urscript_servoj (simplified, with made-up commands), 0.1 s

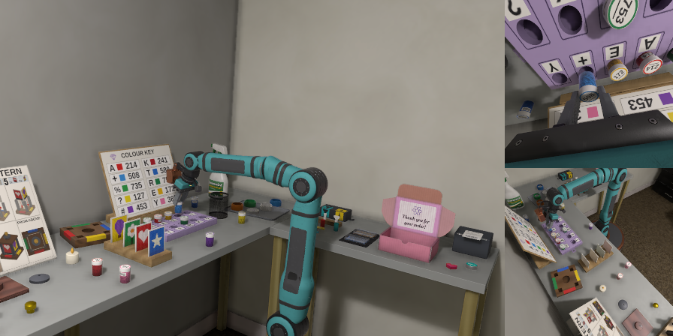R joints -16 -8 102 0 62 1, 647 163 1034, 40 10 -91, -26 97 0, 33. Camera -1062 1256 1609, 73 -65 -19, -66 -75 7
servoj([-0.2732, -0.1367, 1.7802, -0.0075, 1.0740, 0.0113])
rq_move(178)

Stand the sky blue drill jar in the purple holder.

servoj([-0.2733, -0.1362, 1.8016, -0.0068, 1.0467, 0.0097])
rq_move(189)
